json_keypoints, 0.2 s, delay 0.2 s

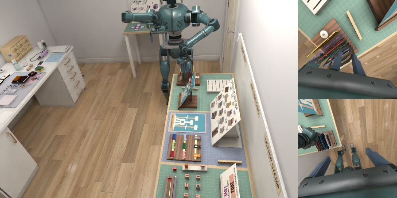R 407 -88 407, 0 0 -100, 0 -100 0, 110. L 478 117 162, -1 0 -100, 63 -78 -1, 30. Base. Camera 2141 245 1283, -73 -22 -65, -17 98 -13
{"right": {"points": [407.2, -88.1, 527.0, 407.3, -23.1, 407.0, 407.1, -153.1, 407.0]}, "left": {"points": [479.6, 116.8, 281.6, 493.8, 97.4, 161.3, 462.4, 136.4, 161.8]}, "base": [0.0, 0.0, 0.000]}

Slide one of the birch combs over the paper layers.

{"right": {"points": [407.2, -88.0, 527.0, 407.4, -23.0, 407.1, 407.3, -153.0, 407.0]}, "left": {"points": [510.8, 131.3, 273.9, 530.3, 117.3, 153.7, 488.8, 145.4, 154.1]}, "base": [0.0, -0.2, 0.000]}
